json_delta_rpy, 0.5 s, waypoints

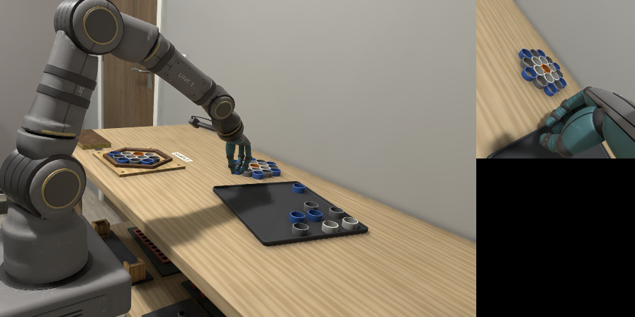R 532 89 61, 5 4 -100, 97 24 6, 11, tips 13 28 104, 18 51 106, 3 51 106. Base. Camera -71 -665 374, 60 75 -28, 79 -60 10

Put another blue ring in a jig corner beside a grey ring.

{"arm": {"position": {"x": 66.0, "y": -207.0, "z": -15.8}, "rotation": {"roll": -1.8, "pitch": 2.3, "yaw": -21.1}, "grip": 0.14, "thumb": {"thumb_x": 0.1, "thumb_y": 0.3, "thumb_z": 0.1}, "index": {"index_x": 0.0, "index_y": 0.1, "index_z": 0.0}, "middle": {"middle_x": 0.0, "middle_y": 0.1, "middle_z": 0.0}}, "base": {"forward": 0.0, "left": 0.1, "turn_left": 0.0}}
